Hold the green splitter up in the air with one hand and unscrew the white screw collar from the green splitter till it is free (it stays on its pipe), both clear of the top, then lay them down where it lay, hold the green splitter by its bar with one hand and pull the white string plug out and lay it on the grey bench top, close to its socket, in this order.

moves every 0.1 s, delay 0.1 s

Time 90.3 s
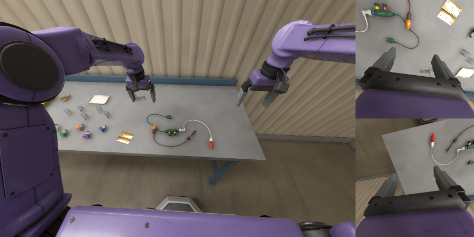C551 R573585334500600500400500505094e592512254 L457606363500600500400500505094e444521286

hold
L504502497500505500500
L510504493500513500500
L518508487500524500500
L524510482500532500500
L529512479500537500500
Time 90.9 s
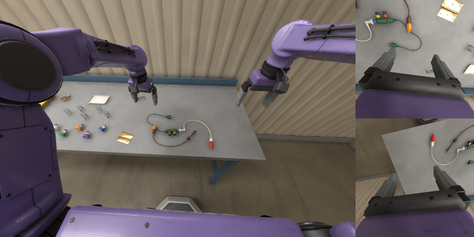C551 R573585334500600500400500505094e592512254 L462609359500600500404500527094e444520284

L531512477500540500500
L532513477500541500500
L532514477500542500500
L531515477500541500500
L530516477500540500500
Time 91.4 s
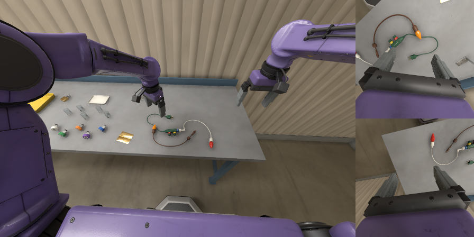C551 R573585335500600500400500505094e592512255 L474614351500600500432500573094e444519283

L528521479499538500500
L527527481499535500500
L523533484500529500500
R500500500 L518536487500523499500
L513533490500517499500
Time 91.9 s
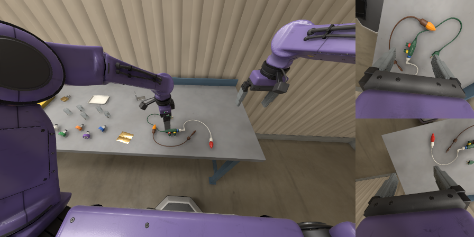C551 R573585334500600500400500505094e592512254 L486626342500600500481500598094e445522287

L509528493500512500500
L506519495500508500500
L503510497
L501504499
hold
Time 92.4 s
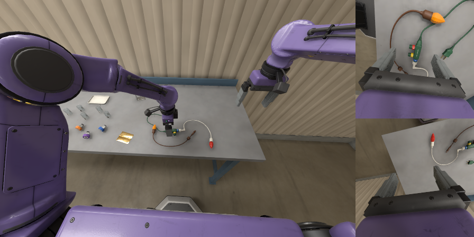C551 R573585334500600500400500505094e592512254 L489634340500600500493500600094e447526290

hold
hold
L499512500500500500462
L499524500
L499534499
L499533500
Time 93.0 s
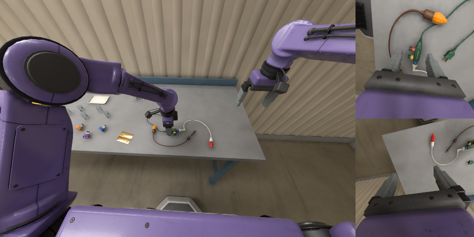C551 R573585334500600500400500505094e592512254 L489640340500600500493500600056e449529293

L499528500
L500521500
L500512500501500500500
hold
hold
